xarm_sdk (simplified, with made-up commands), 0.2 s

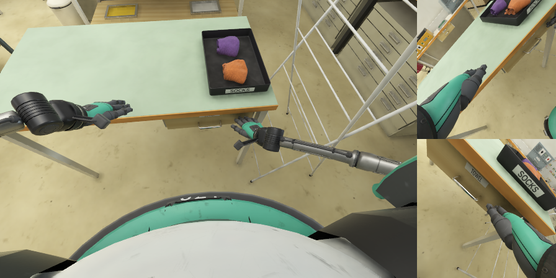R 401 -197 699, -2 0 -100, 99 15 -2, 30, tips 56 104 74, 27 143 97, 4 154 102, -18 145 97, -40 123 85. L 382 256 890, -11 2 -99, -97 23 11, 28, tips 56 -104 74, 26 -140 101, 4 -153 102, -18 -145 98, -40 -123 85. Base. Head -6 60. Camera 85 -7 1365, 45 -5 -89, -10 -100 0
right.set_servo_cartesian([400.8, -197.5, 699.4, -178.9, -0.1, 98.8])
right.set_gripper_position(263)
right.move_thumb(55.6, 103.6, 74.2)
right.move_index(26.8, 143.0, 97.2)
right.move_middle(4.3, 153.7, 102.1)
right.move_ring(-17.7, 144.7, 97.2)
right.move_little(-40.4, 122.7, 84.8)
left.set_servo_cartesian([382.5, 255.9, 889.8, 173.8, -0.2, -103.6])
left.set_gripper_position(248)
left.move_thumb(55.7, -103.8, 74.0)
left.move_index(26.1, -140.3, 101.0)
left.move_middle(4.2, -153.3, 101.5)
left.move_ring(-17.8, -145.2, 97.6)
left.move_little(-39.8, -122.5, 85.0)
base.move(0.0, 0.0, 0.0)
head.move(-5.7, 60.2)

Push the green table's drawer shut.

right.set_servo_cartesian([404.6, -196.9, 701.6, -179.7, -0.1, 98.8])
right.set_gripper_position(285)
right.move_thumb(55.4, 103.4, 75.0)
right.move_index(26.7, 143.0, 96.9)
right.move_middle(4.2, 161.5, 89.3)
right.move_ring(-17.9, 145.3, 96.6)
right.move_little(-40.5, 122.6, 84.8)
left.set_servo_cartesian([382.6, 256.0, 889.7, 173.7, -0.2, -103.6])
left.set_gripper_position(249)
left.move_thumb(56.3, -104.1, 74.2)
left.move_index(26.4, -142.5, 97.5)
left.move_middle(4.3, -152.7, 102.2)
left.move_ring(-17.8, -144.5, 97.3)
left.move_little(-40.0, -122.6, 85.3)
base.move(0.0, -0.1, 0.0)
head.move(-5.6, 60.1)
